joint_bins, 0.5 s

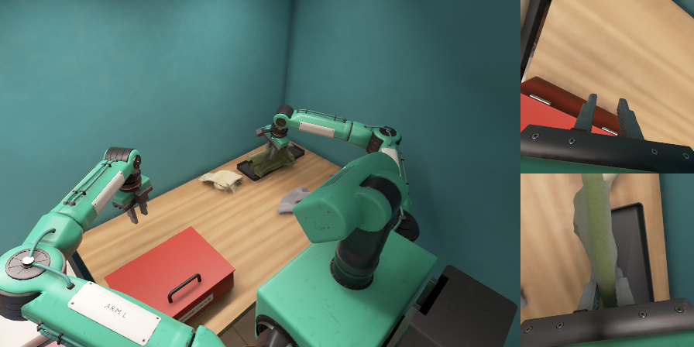R joints 101 60 -96 89 87 -79 -56, 682 -431 114, 29 0 -96, 95 -9 29, 20. L joints 111 31 -106 83 108 -87 70, 663 165 153, 1 -1 -100, 35 -94 1, 31. Torso joints 543. Base. Camera -63 374 841, 56 -56 -61, -69 -72 3

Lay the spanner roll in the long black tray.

119 113 131 67 133 147 69 33 128 128 128 128 128 128 128 72 129 128 128 128
